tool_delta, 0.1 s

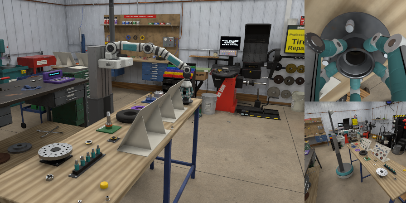R 323 593 2329, 0 100 0, 83 0 -55, 53, tips 0 -33 146, 32 -11 146, 20 28 147, -21 28 146, -32 -11 146. Base. Camera 670, 0 27 96, 100 -1 0

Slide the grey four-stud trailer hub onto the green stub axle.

R500500499500500500484t500542468i448517449m466454448r533455450l552517450 B500500500
